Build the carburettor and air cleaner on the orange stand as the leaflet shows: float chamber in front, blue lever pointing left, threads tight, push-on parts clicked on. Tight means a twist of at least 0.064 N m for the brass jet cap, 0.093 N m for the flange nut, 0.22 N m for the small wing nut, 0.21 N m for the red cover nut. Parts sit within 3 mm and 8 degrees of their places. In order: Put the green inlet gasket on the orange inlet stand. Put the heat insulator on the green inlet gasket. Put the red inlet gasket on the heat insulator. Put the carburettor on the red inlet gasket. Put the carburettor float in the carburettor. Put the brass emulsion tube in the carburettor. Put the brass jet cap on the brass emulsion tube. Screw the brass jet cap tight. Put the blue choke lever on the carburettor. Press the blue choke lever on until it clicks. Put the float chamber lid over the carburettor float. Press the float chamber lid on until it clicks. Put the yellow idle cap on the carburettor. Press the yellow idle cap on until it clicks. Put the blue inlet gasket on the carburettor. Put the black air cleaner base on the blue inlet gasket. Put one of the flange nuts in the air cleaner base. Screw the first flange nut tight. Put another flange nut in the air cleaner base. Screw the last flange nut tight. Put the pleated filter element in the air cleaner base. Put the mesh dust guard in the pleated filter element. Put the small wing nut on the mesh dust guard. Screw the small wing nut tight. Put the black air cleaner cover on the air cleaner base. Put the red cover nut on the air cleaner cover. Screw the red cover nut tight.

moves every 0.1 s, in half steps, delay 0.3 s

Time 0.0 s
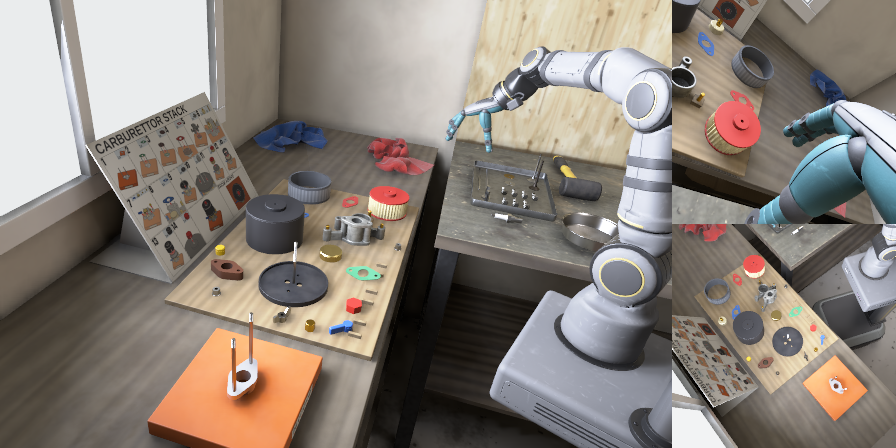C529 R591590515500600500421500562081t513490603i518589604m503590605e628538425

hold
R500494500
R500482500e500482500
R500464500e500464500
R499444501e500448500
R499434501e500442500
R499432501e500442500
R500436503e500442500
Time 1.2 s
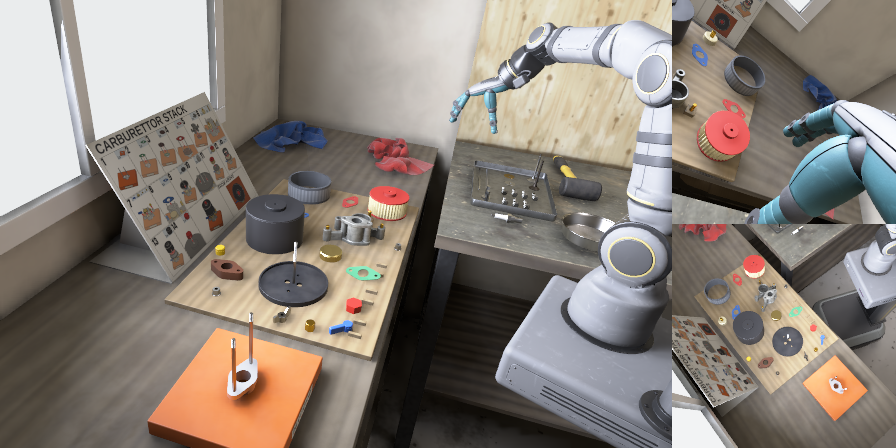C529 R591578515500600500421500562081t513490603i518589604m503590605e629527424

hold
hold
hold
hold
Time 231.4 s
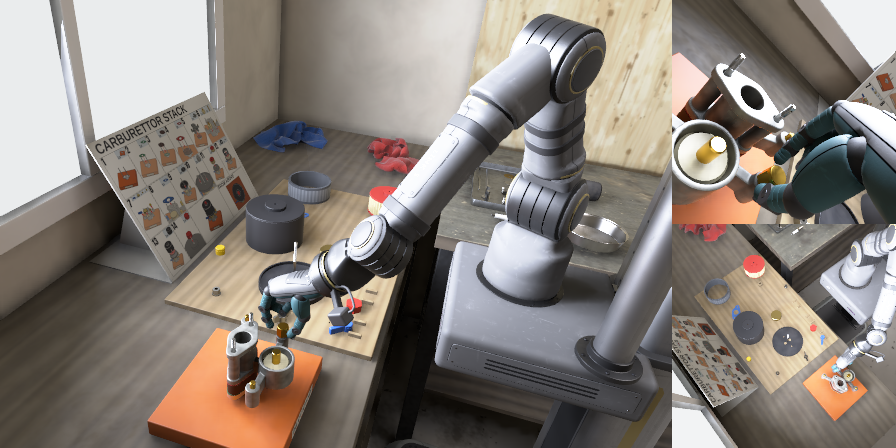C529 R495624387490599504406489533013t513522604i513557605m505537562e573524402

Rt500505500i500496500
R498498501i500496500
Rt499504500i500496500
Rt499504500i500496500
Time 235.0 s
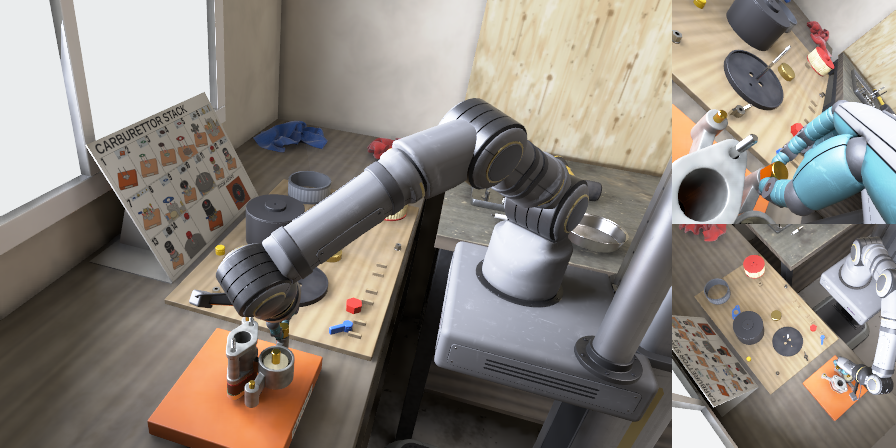C529 R495624387504599510536490593005t513528604i513552605m505538553e552548389

R500498500
hold
hold
hold
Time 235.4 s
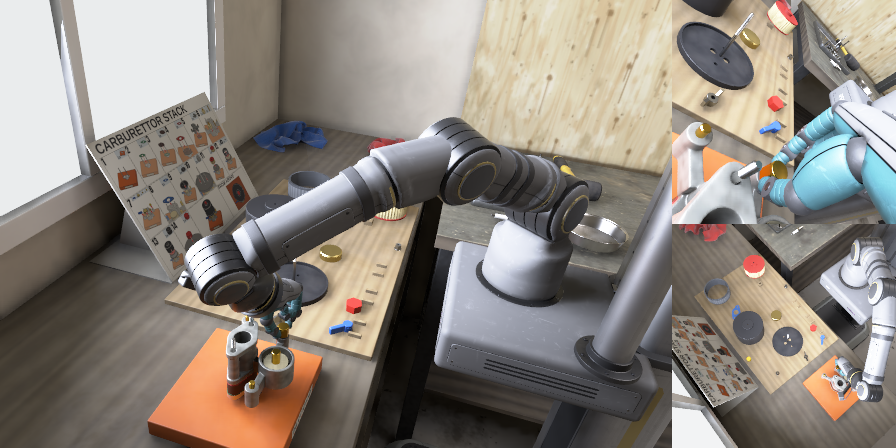C529 R495624387507599508562489578005t513528604i513552605m505538552e546555391

Rt501504499i501494498
Rt500501500i500498500
Rt500499500i500501500
Rt500499500i500501500
R501498502500500500500t500498500i500502500
Rt500498500
hold
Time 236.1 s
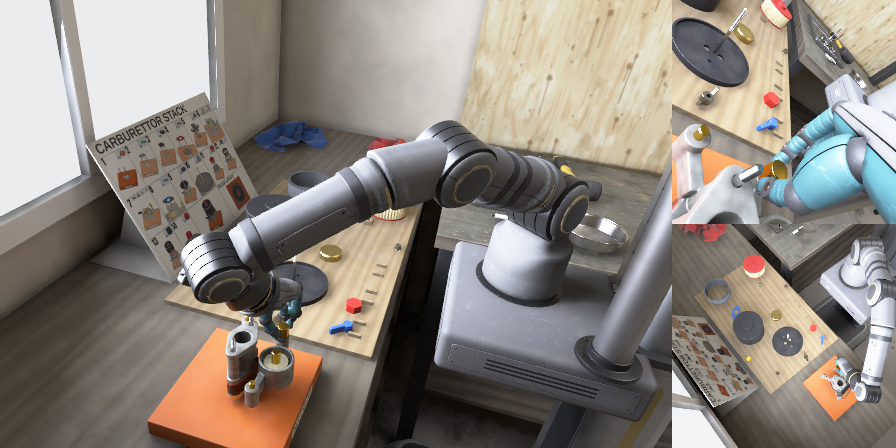C529 R495624387507599508564489576006t514527604i513554605m505538552e545556391

Rt500498500m500499502
R499500503500496500500t500497500i500501500m500500505
R501500502498476501500m500500506
R501500502498450501500i500501500m500499506
R503498501500422500500m500500503
R503498501500402500500t500499501m500500502e555428491
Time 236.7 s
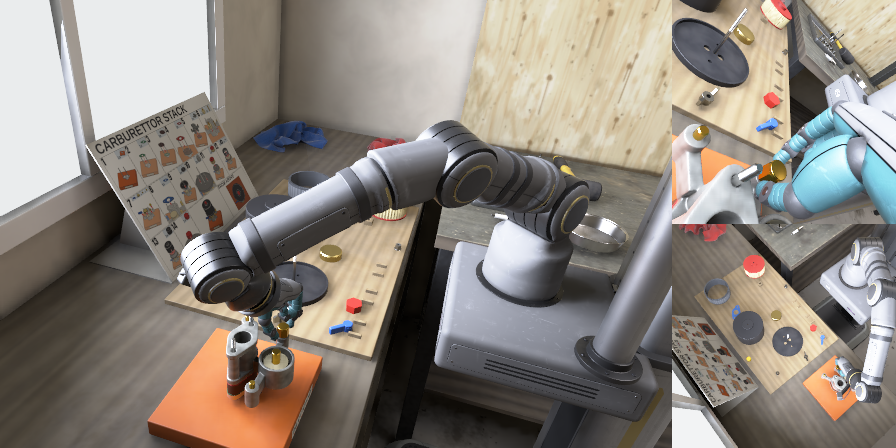C529 R495624387507599508563489577011t513524604i513556605m505537556e545556391

R503498501500392500500m500500502
R503498501500386500500m500500502
R503498501500384500500
R503498501500384500500m500500501
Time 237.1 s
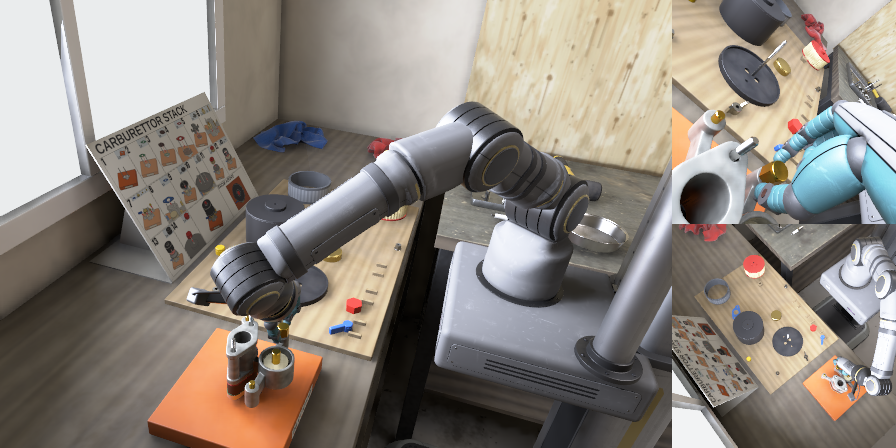C529 R495624387503599510529490595013t513522604i513557605m505537560e551549389

R503498501500384500500m500500501
R503500501500384500500
R503500501500384500500
R503500503500384500500
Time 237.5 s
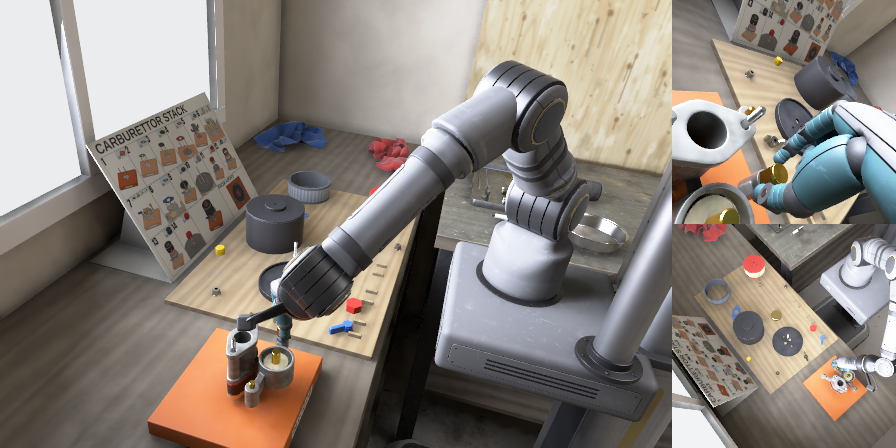C529 R495624387497599510468490594013t513522605i513557605m505537562e561536391

R503500503500390500500
R505500502500398500500
R504500500499414498500
R505502502499434498500
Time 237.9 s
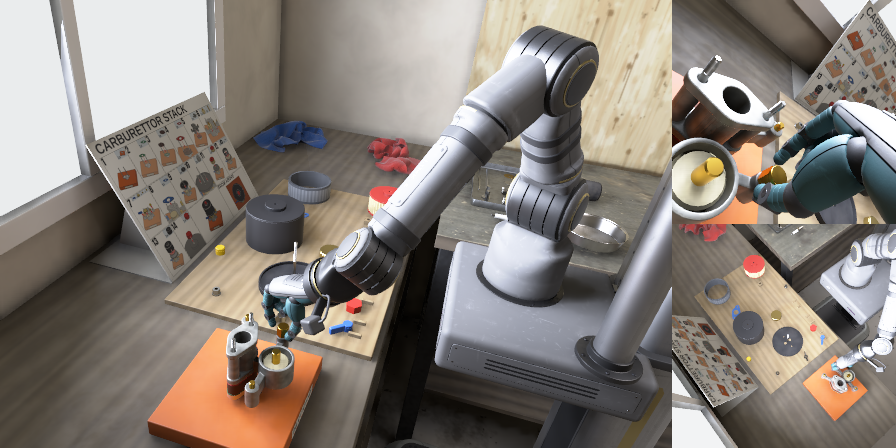C529 R495624387491599507419489558013t513522605i513557605m505537562e570527398

R503502503499458498500
Rt500504500i500497500
Rt499506500i500495500
Rt499506500i500495500
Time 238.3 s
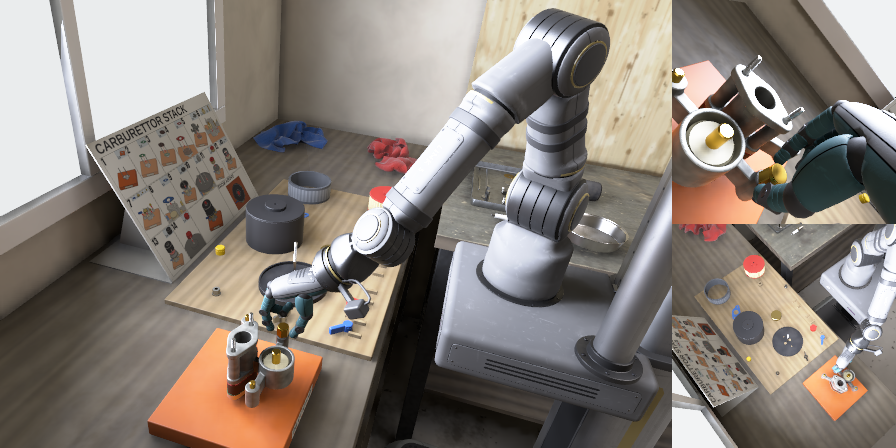C529 R495624387490599502402489517013t513522605i513557605m505537562e575522404

Rt499506500i500495500
Rt500501500
Rt501505498i501495498
Rt501509497i501492497m500500497
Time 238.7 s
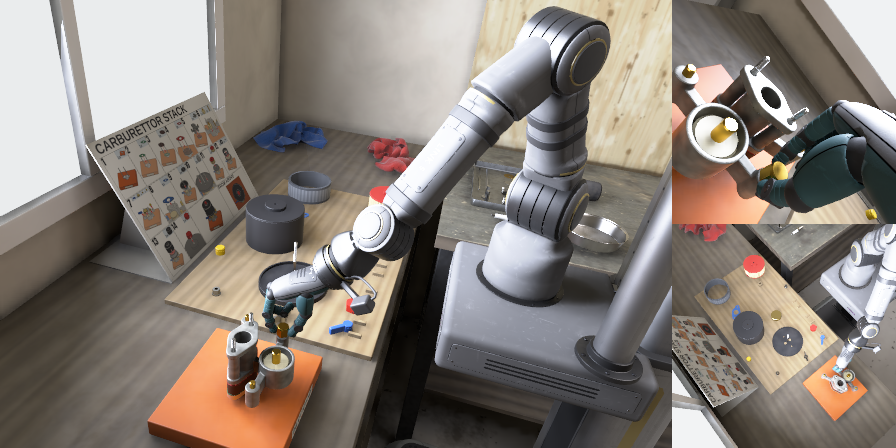C529 R496624387490599502401490511006t513526605i513553606m505537562e575522405

Rt501510497
Ri501492498
Rm500500497
hold
Rm500500497
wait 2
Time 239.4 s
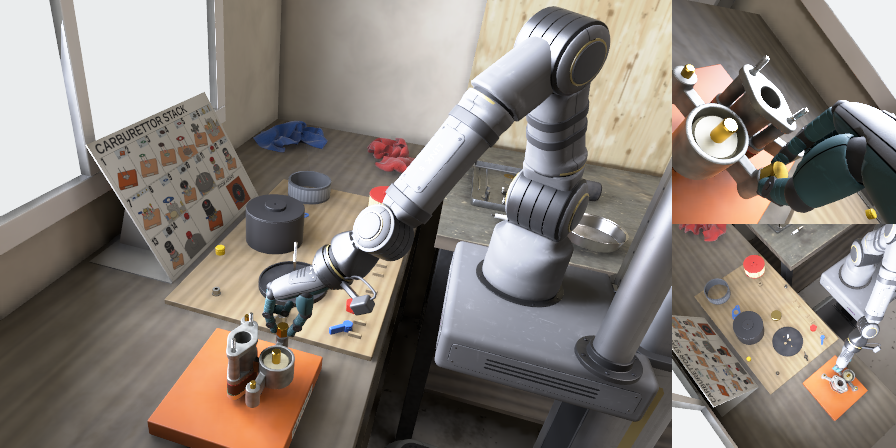C529 R495624387490599502401490511004t513527605i513552605m505537558e575522405

R498498501500508500500m500500498
R498498501500522500500
R498498501500542500500
R498498501500558500500m500500498
R500498500500570500500
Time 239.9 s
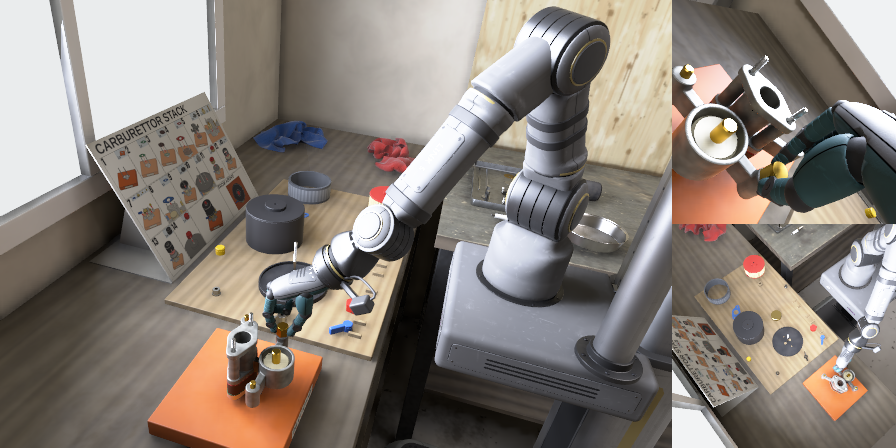C529 R495624387490599502401490513005t513527605i513552605m506537555e575522405

R502500499500576500500
R502500499500580500500
R503500501500580500500
R501500502500580500500
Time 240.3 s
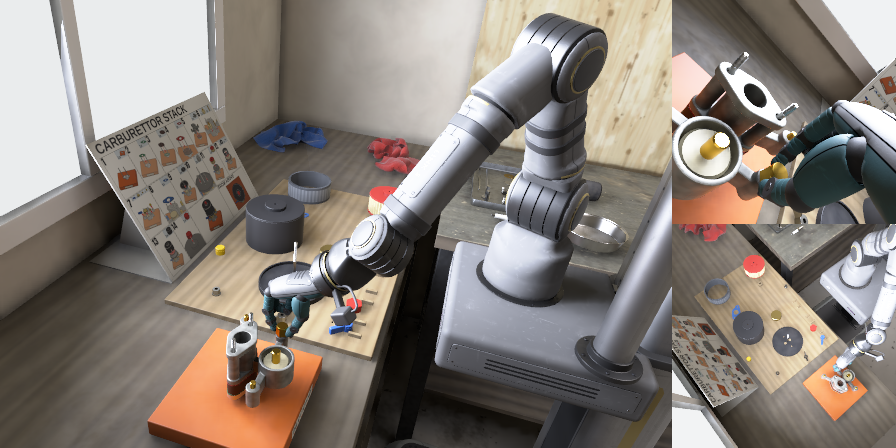C529 R495624387491599505409489541005t512527605i513551605m506537553e574523402

R501498502500580500500
R500498500499582498500
R500498500499582498500
R500500500500582500500
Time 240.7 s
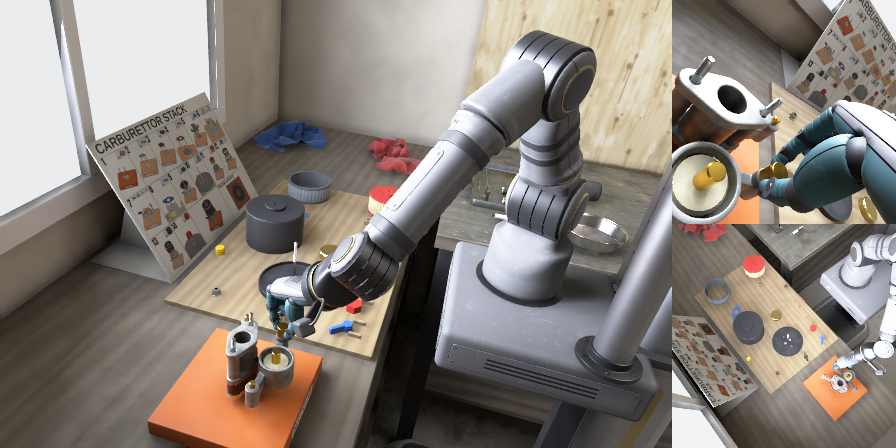C529 R495624387493599508435489575005t512527605i513551605m506537553e569528397

R499500503500580500500
R499500503500580500500
R499498503500580500500
R501498502500580500500
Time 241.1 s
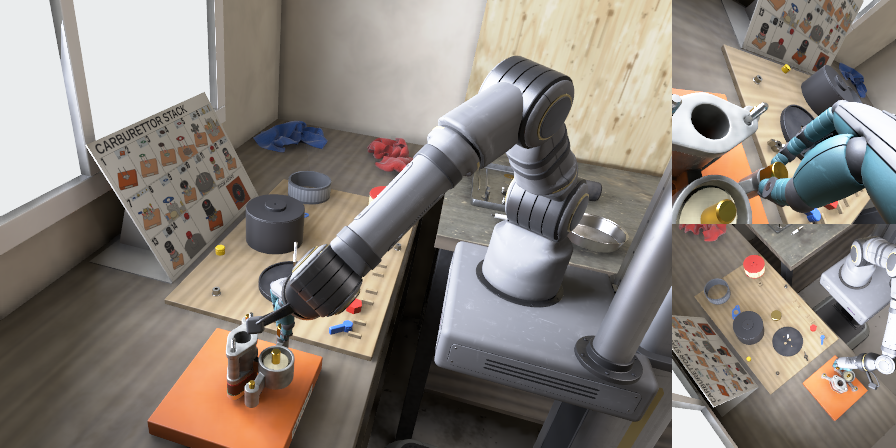C529 R495624387498599510473490596004t512527605i513551605m506537553e563535392

R500498500500580500500
R498498501500578500500
R499498503500576500500
R501498502500568500500
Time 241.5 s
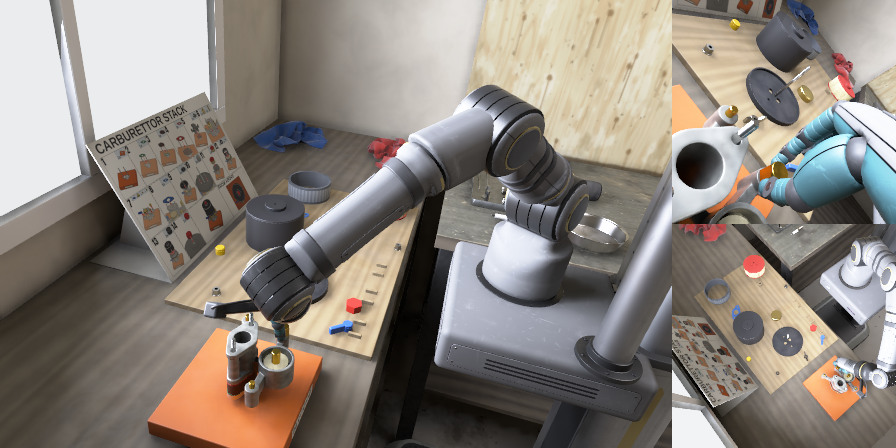C529 R495624387502599510516490598004t512528605i513552605m506537553e556543389

R501498502500556500500
R501498502500540500500t503508497m500501499
hold
hold
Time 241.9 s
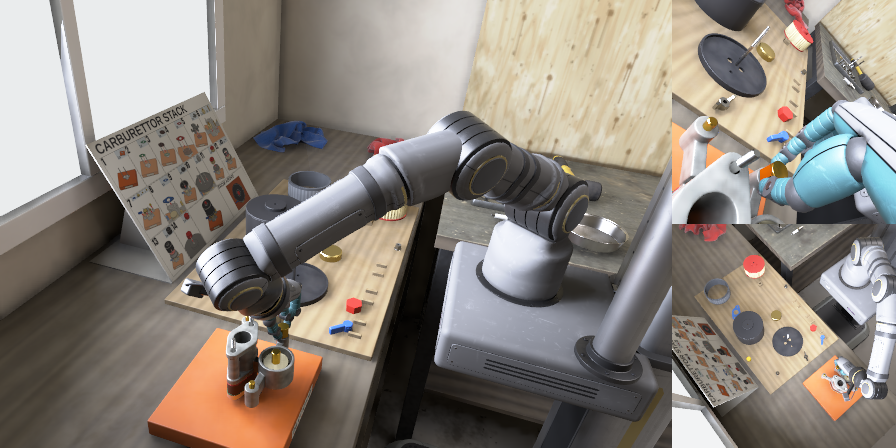C529 R495624387505599509553489584004t512528605i513552606m506537553e549552390

hold
hold
hold
Rt500508498
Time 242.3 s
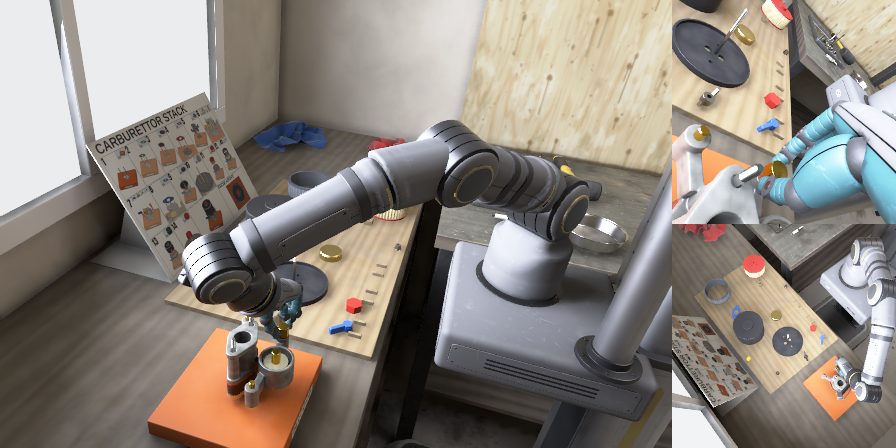C529 R495624387507599508564489576005t514528604i513552606m506538552e546556391

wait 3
Rt501504499i501495499
Rt501500500i500499500
Rt500499500i500501500
Rt500498500i500502500
Rt500498500i500502500
Rt500497500i500503500
R501498502t500496500i500503500m500500501
Rm500499504
Rm500499505
Ri500500499m500500505
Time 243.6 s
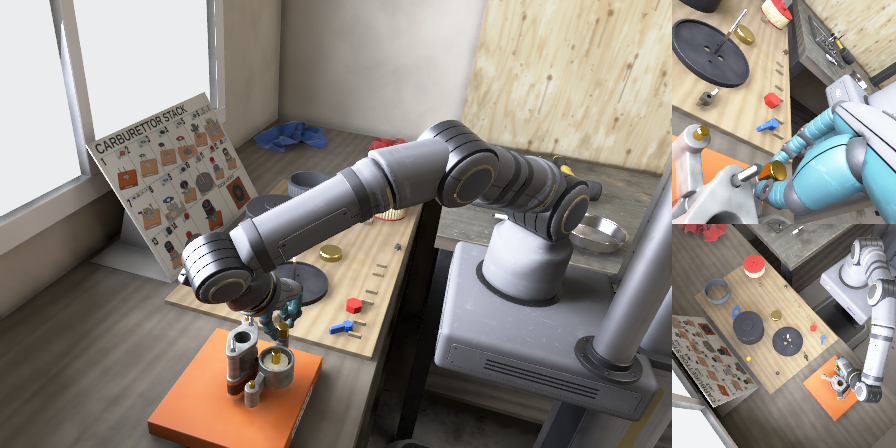C529 R495624387507599508564489576010t513524605i513556606m506538552e546556391

R501500502498488501500m500501504
R501500502498464501500
R503500501500436500500
R502498499500412500500m500500502
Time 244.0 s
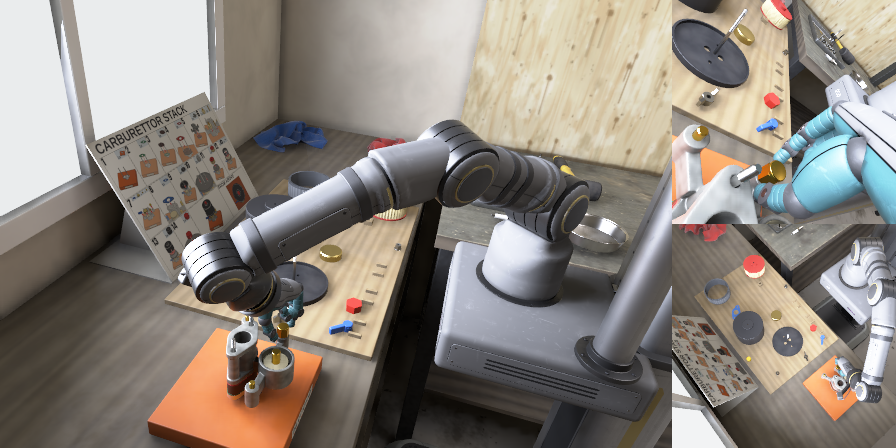C529 R495624387507599508564489576013t513522604i513557605m506537558e546556391

R502498499500396500500
R503498501500388500500
R503498501500384500500e567418517
R503498501500384500500m500499501
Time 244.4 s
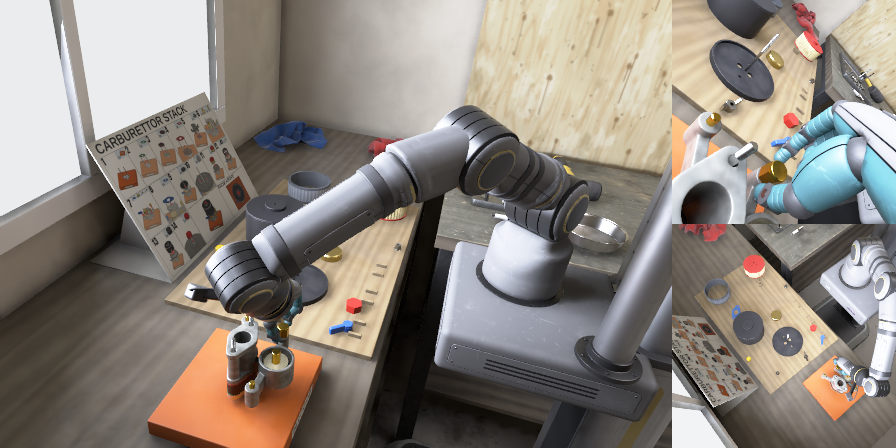C529 R495624387504599509536490593013t513522604i513557605m506538560e550550389

R503498501500384500500
R503498501500384500500
R503500501500384500500m499500501
R503500503500384500500
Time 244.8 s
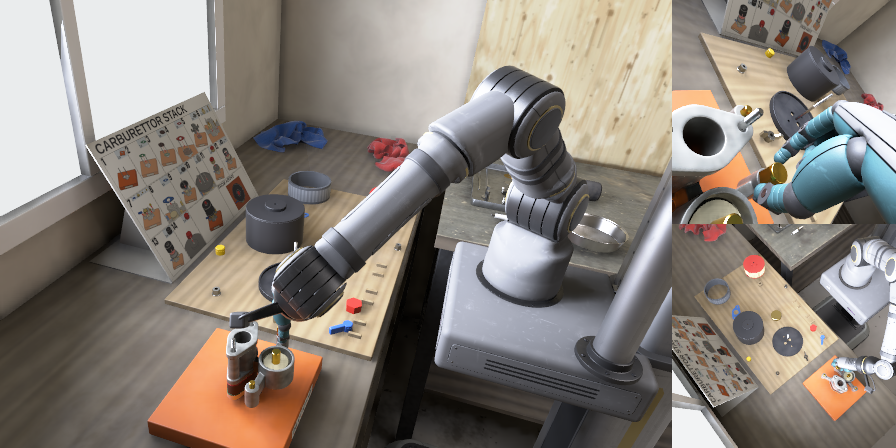C529 R495624387497599510476490596013t513522604i513557605m506537561e560538391

R503500503500386500500m500500501
R505500502500392500500
R504500500500406500500
R504500500499424498500
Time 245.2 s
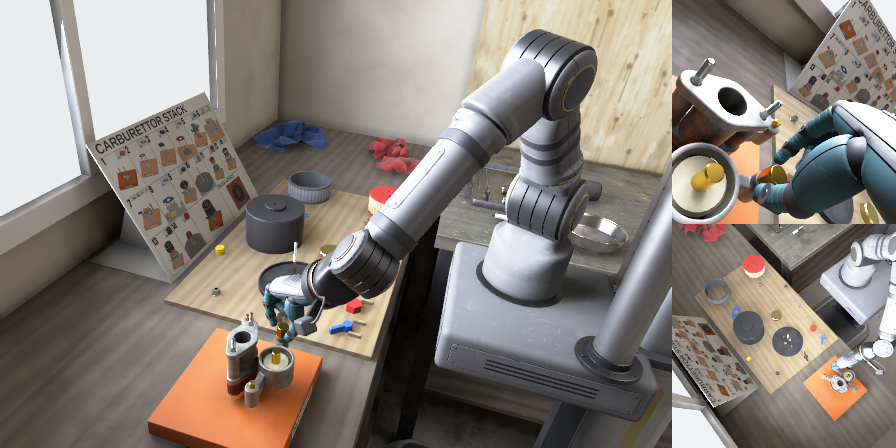C529 R495624387492599507424489564013t513522605i513557605m505537562e569528397

R503500501499446498500
hold
R501500504t500505500i500496500
hold
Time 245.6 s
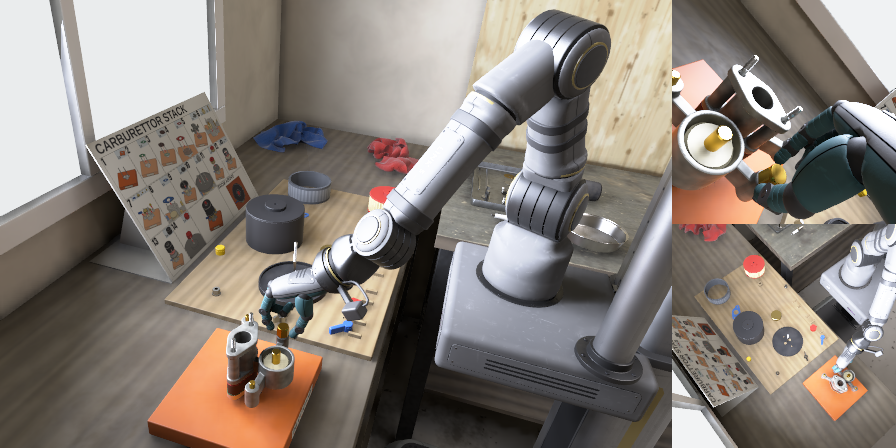C529 R495624387490599502403489520013t513522605i513557605m506537563e575522404

hold
R499500503500500500500t499505500i500496500
Ri500496500
Rt499500500i500499500
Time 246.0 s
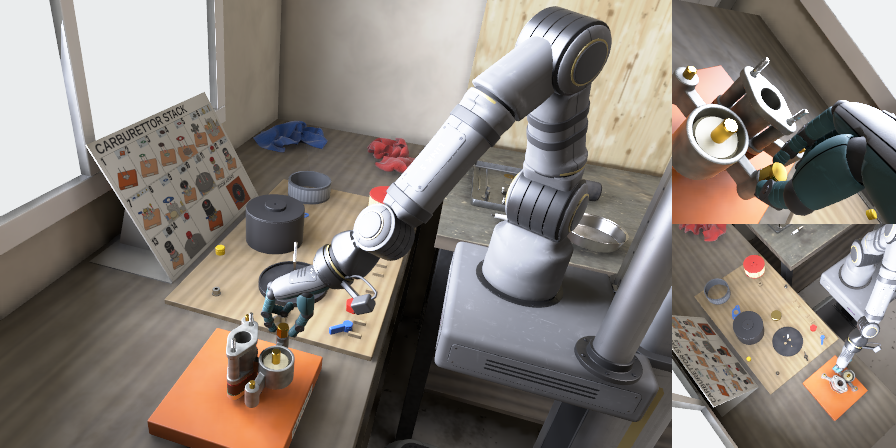C529 R496624387490599501401490511007t513526605i513554605m506537563e576522406

Rt501504499i501497499m500500499
Rt501509497i501493497m500500497
Ri501493498
Rt501509497i501492498m500500497
Rm500500497
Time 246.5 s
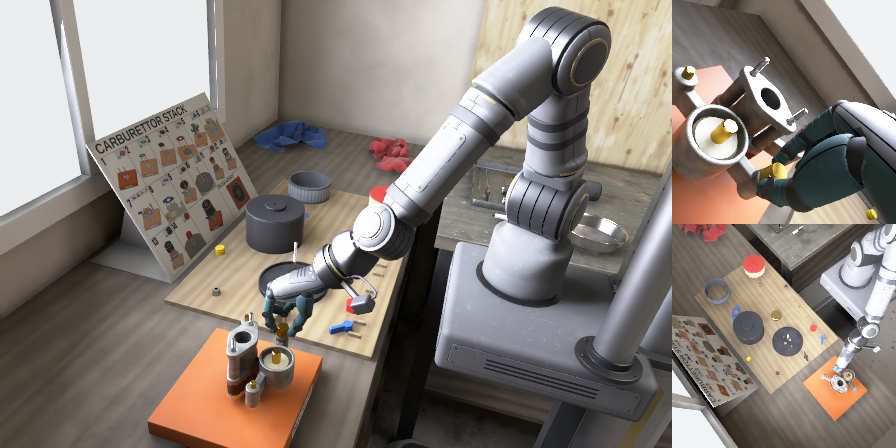C529 R496624387490599501401490511005t513527605i513552605m506537562e576522406

hold
Rm500500497
hold
hold
Rm500500498
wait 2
R499500503m500501498
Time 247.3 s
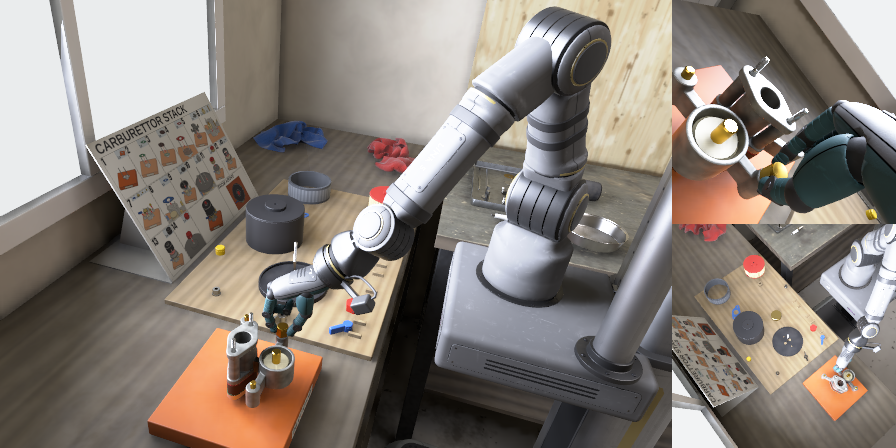C529 R496624387490599501401490511004t513528604i513552605m506537555e575522405

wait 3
R499500503500508500500
R498500501500522500500
R498500501500542500500
R498500501500558500500
R500500500500570500500
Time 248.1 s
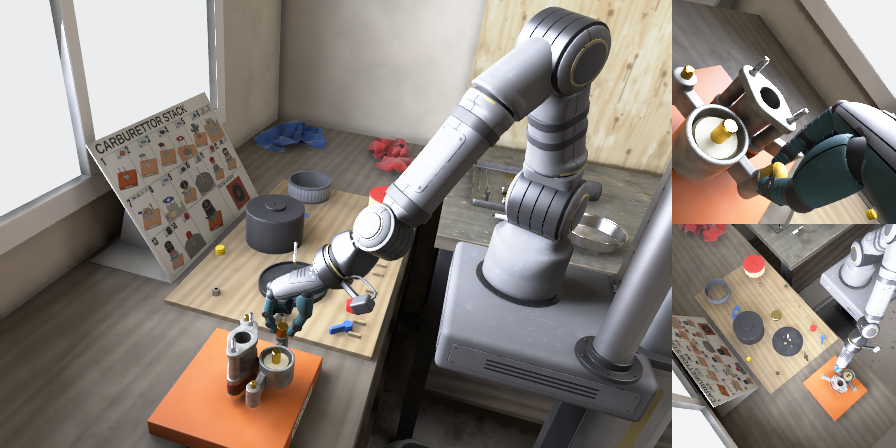C529 R495624387490599501401490511005t513528604i513552605m506538553e575522405

R500500500500576500500
R502500499499580498500
R503500501499580498500
R501500502499582498500
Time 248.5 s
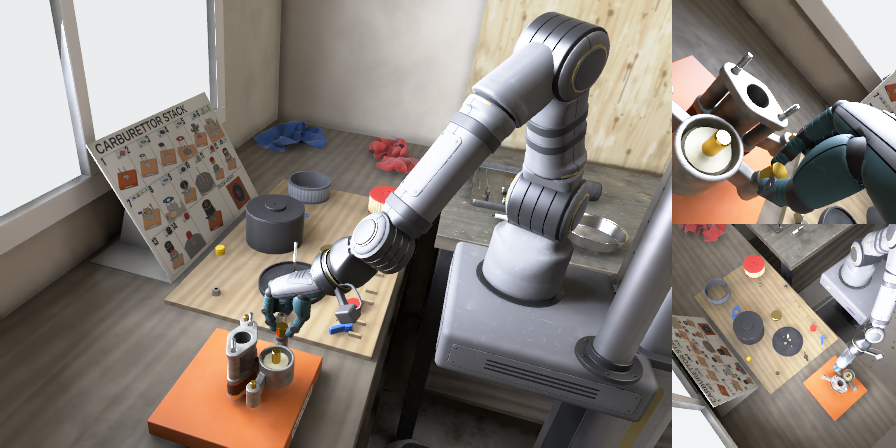C529 R495624387490599504407489536005t512528604i513552605m506538553e574523402

R501500502500580500500
R501500502500582500500
R500500500500580500500
R500500500500580500500
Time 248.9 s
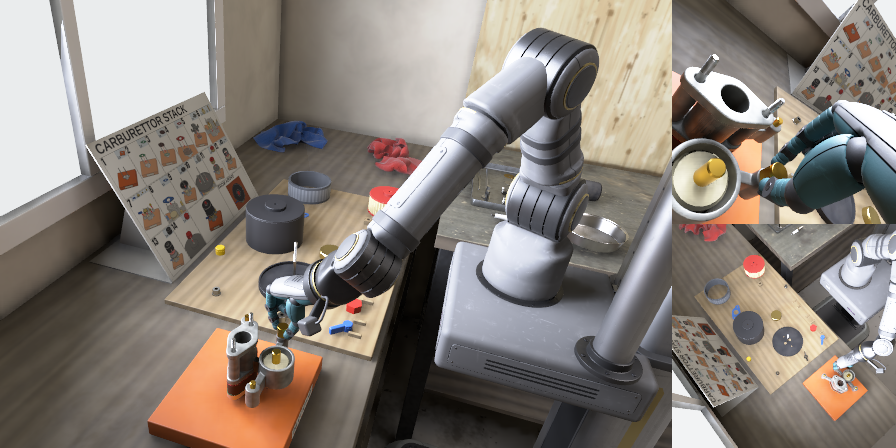C529 R495624387493599507431490572005t512528604i513552605m506538553e569528397

R500500500500580500500
R499500503500580500500
R499500503499582498500
R499500503499582498500
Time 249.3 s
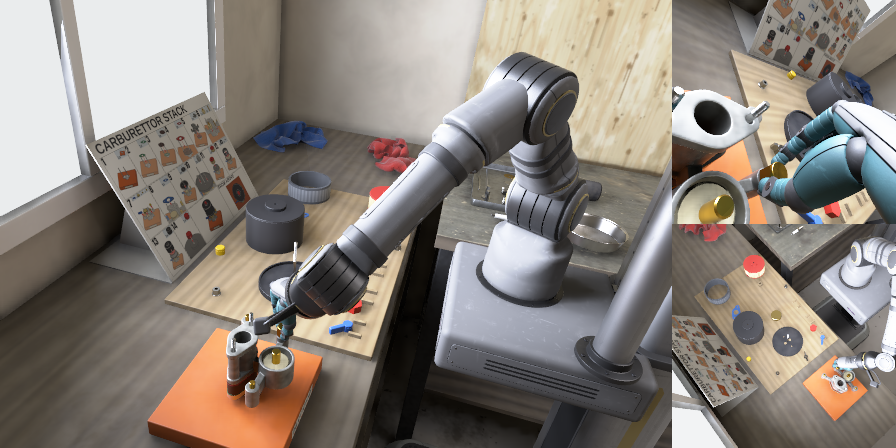C529 R495624387497599510468490594005t512528604i513552605m506538553e563535392

R501500502499582498500t503508498
R501500502500578500500
R501500502500574500500
R498500501500566500500
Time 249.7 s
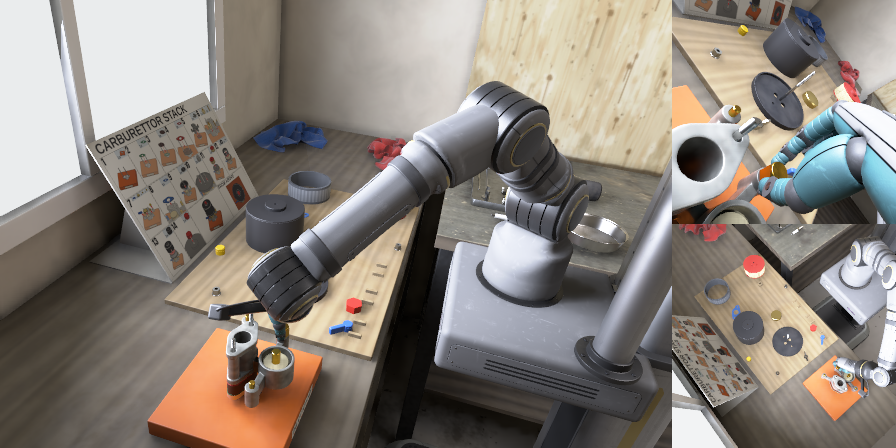C529 R495624387501599510505490599005t513528604i513552605m506538553e556543389

R498500501500556500500
R500500500500540500500
R501500502500524500500
hold
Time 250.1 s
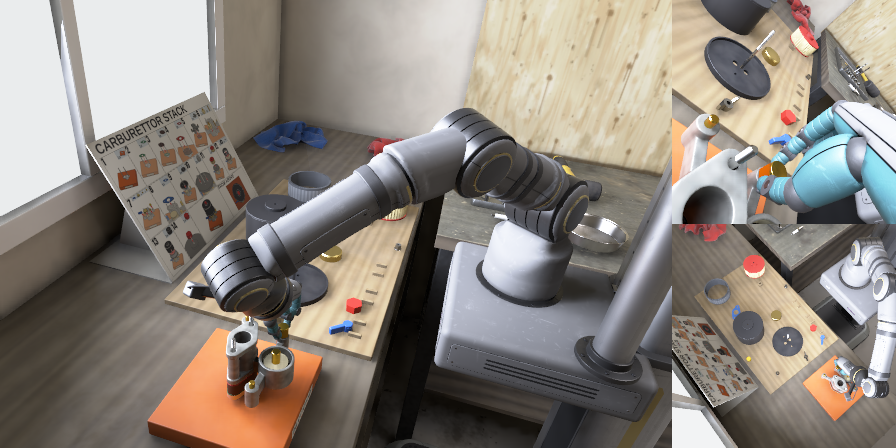C529 R495624387505599509549490586005t514528604i513552605m506538553e549552390

Rt500507498
hold
hold
Rt500503499i501496499
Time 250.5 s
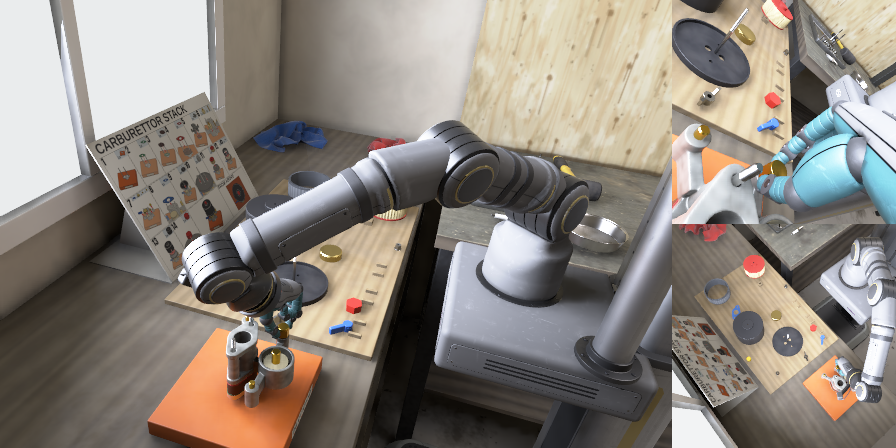C529 R495624387507599508564490576004t515529604i513553605m506538553e546556391

Rt501500500i500499500
Rt500499500i500501500
Rt500499500i500502500
Rt500498500i500502500
Rt500497500i500503500
Rt500497500
Rt499496500i500501500m500499504
Rm500498506
Rt499498500m500499506
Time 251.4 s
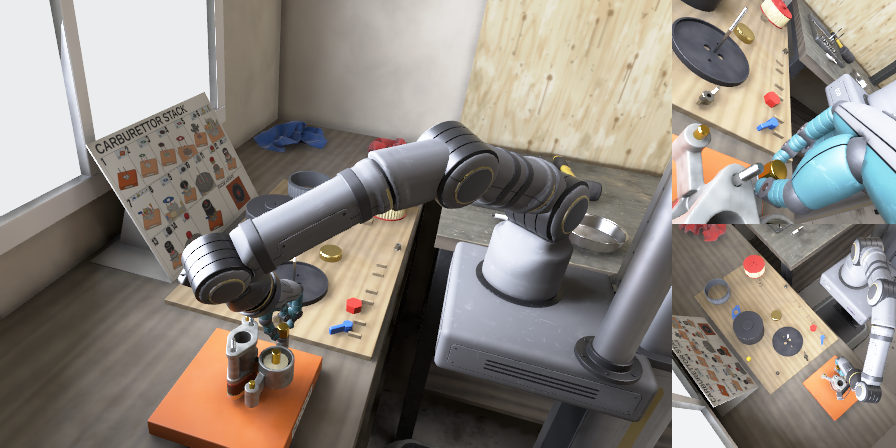C529 R495624387507599508564490576010t515525604i513556606m506538553e546556391

R501498502500486500500t499499500m499500505
R501498502500464500500m499500504
R501498502500436500500m500500502
R500498500500412500500m500500502
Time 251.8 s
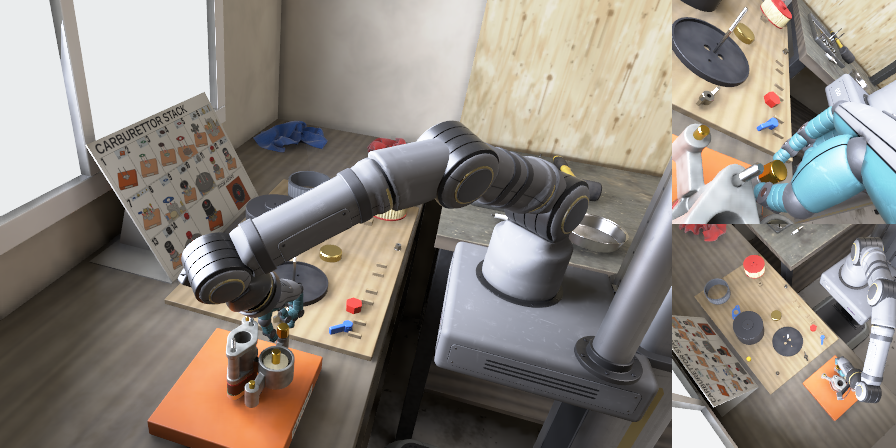C529 R495624387507599508564490576012t514522604i513557606m506536559e546556391

R503498501500396500500
R503498501500388500500
R504498500500384500500
R503498501500384500500
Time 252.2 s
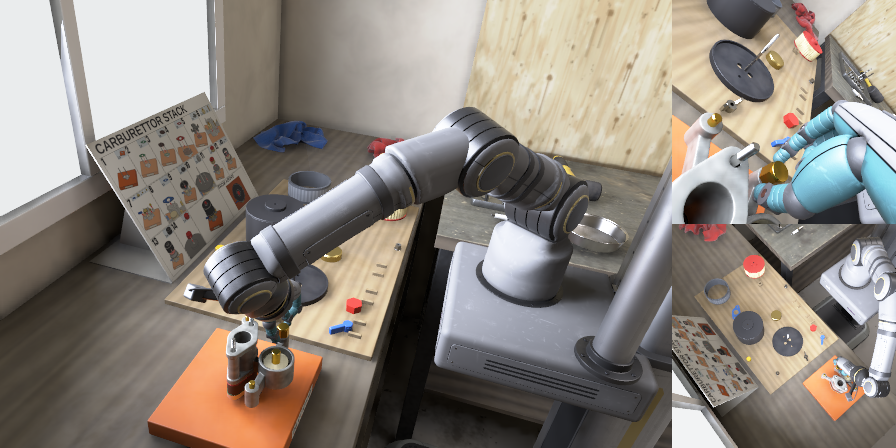C529 R495624387504599510536490593012t513522604i513557606m505536562e550551389

R503500501500382500500
R503500501500384500500
R503500501500384500500
R503500501500384500500
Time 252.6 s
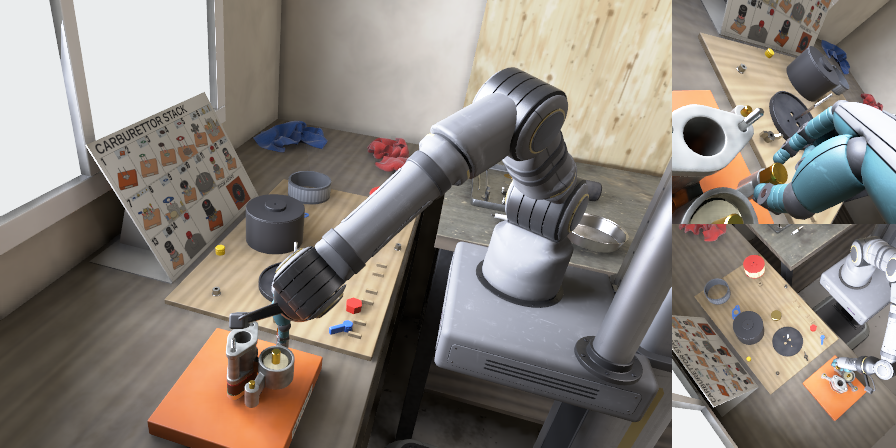C529 R495624387497599510476490596012t513522604i513557606m505536563e561538390

R503500501500386500500
R503500503499392498500
R505500502499406498500
R505500502499424498500
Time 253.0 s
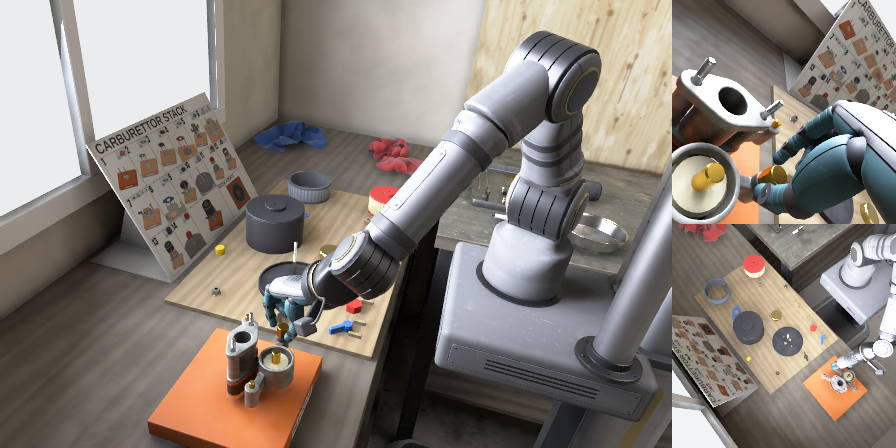C529 R495624387491599507424489564012t513522604i513557606m505536563e570528396

R504502500499446498500
hold
Rt500505500i500494500
hold
